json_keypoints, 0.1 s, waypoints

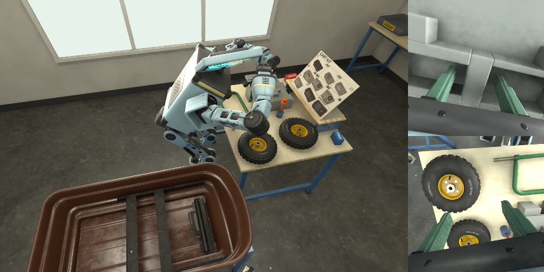R 365 -151 351, 0 1 -100, -43 90 1, 80. L 546 304 118, 1 -1 -100, -26 97 -1, 62. Base. Camera 104 -1152 1227, -3 64 -77, 100 4 0
{"right": {"points": [365.6, -152.3, 471.4, 386.7, -196.4, 350.9, 344.2, -105.9, 351.9]}, "left": {"points": [544.9, 304.8, 238.1, 535.0, 343.7, 117.8, 556.1, 264.2, 118.4]}, "base": [0.0, 0.0, 0.000]}

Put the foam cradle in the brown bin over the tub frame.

{"right": {"points": [365.6, -152.8, 471.1, 386.5, -196.8, 350.5, 344.3, -106.1, 351.6]}, "left": {"points": [544.8, 305.0, 238.7, 540.0, 326.1, 118.5, 551.3, 282.3, 118.9]}, "base": [-0.2, -0.2, 0.000]}
